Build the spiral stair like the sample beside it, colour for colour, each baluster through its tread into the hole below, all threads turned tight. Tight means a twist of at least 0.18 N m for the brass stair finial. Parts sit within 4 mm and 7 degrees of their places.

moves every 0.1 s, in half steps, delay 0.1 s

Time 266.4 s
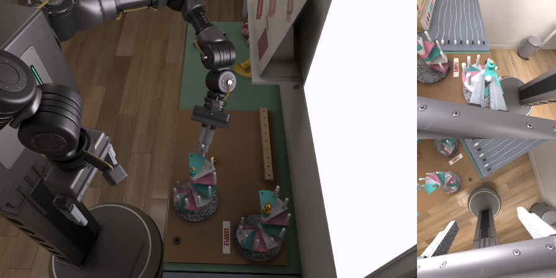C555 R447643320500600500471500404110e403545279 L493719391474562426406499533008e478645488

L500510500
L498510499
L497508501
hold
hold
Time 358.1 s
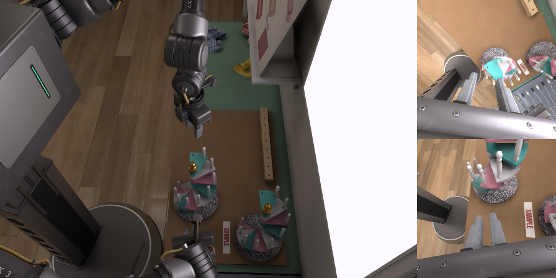C555 R484750340486576563598500521014e443667272 L487702398500600500560500420035e493599449

hold
hold
hold
hold
hold
hold
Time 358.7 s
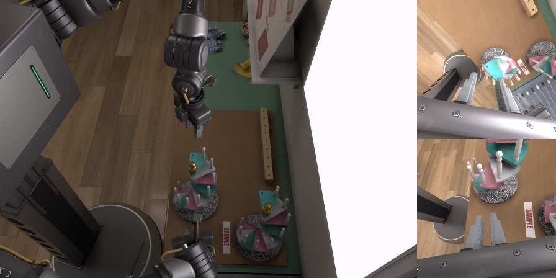C555 R484750340486576563598501521014e443667272 L487702398500600500560500420035e493599449

hold
hold
hold
hold
hold
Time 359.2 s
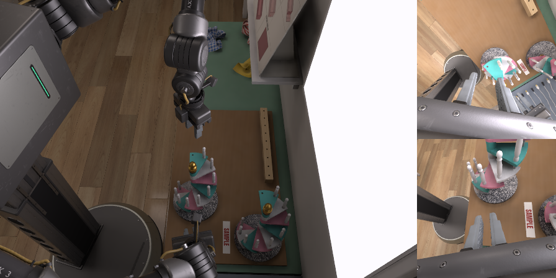C555 R484750340486576563598501521014e443667272 L487702398500600500560500420035e493599449

done
